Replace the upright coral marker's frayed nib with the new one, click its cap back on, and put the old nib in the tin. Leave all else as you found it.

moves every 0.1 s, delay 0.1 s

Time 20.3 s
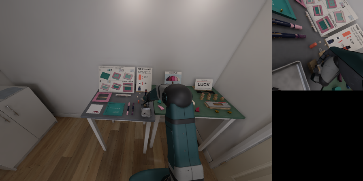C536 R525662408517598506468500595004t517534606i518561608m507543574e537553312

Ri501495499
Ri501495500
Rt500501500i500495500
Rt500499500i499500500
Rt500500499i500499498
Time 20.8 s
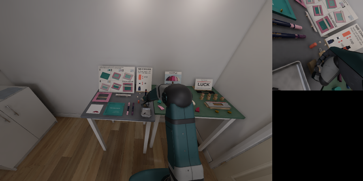C536 R525662408517598506468500595000t517535606i519556608m507543574e537553312

Rt501503498i501497497m500500497
Rt501504497i501495497
Rt501504498m500500497
Rt501505498m500500497
Rm500500497
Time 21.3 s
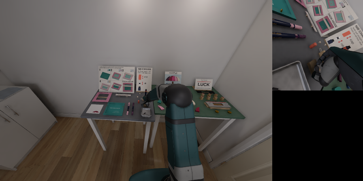C536 R525662408517598506468500595000t518536605i519555607m507544570e537553312

Ri501495498m500500497
Rt500504499m500500497
R500499500m500500497
R500492500
R500483500t500505498i501494497m500500497
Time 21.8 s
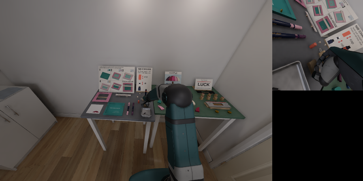C536 R525661408517598506468500595000t518536606i519555608m507544566e537553311

R500471501
R500462504
R500456509t501505498m500501499
R501453515
R501455523500501500500
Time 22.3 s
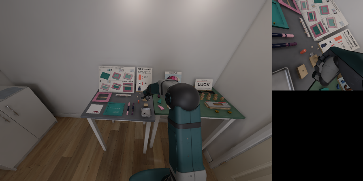C536 R526641412517598506468500595000t517536606i519555608m507544563e537548305

R501460530
R501469534
R501477536500501500500
R501489532
R501500525
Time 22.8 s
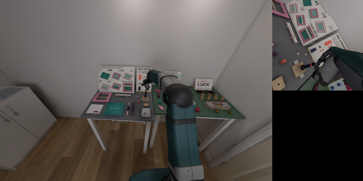C536 R526626429516599505469500595000t517536606i519555608m507545563e537555314

R500509515
R500514507
R500510502
R501504500
hold
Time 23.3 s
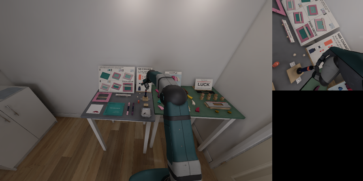C536 R526630434517598505469500595000t517536606i519555608m507545563e537559318

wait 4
R500501501
R499501501
R499502501
R500502500
R500504500
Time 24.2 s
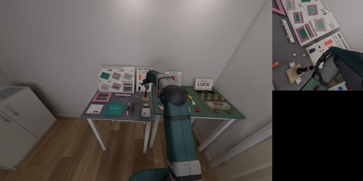C536 R526631434517598505469500595000t517536606i519555608m507545563e537559319

R500505500
hold
hold
hold
R500501500t501510495i502490494m500500501
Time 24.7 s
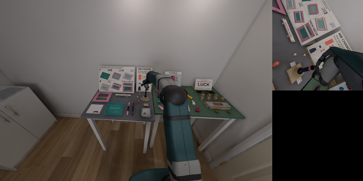C536 R526632434517598505469500595000t517536606i519554608m507545563e537559319

R501502500t502516491i503485489
R501504500t503518490i504483488
R500506500t503518489
R500508500m500500499
R500510500
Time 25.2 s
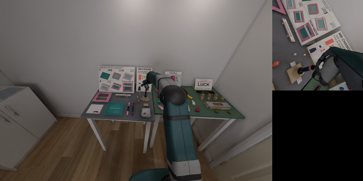C536 R526633434517598506469499595000t517536606i519554608m507545564e537560319

R500510500t503518490
hold
R500506500
R500502500
R501499500
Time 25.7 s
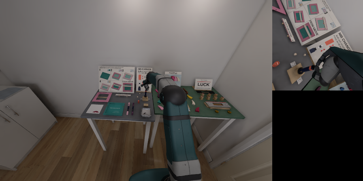C536 R526633434516598506469500595000t517536606i519554608m507545563e537560319

R501497500
hold
Rt503516490i504484488
Rt503518489i504482487
hold
Ri504482486
R500498500
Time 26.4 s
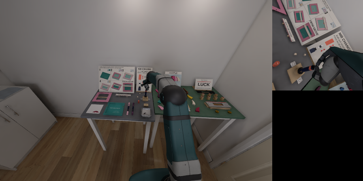C536 R526633434517598505469500595000t517536607i519554609m507545563e537559319

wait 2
Rt502510495i502490494
Rt499500500i500499500
Rt500498500i500502500
Rt500496500i500505500
Rt500491500i499512499m500499503
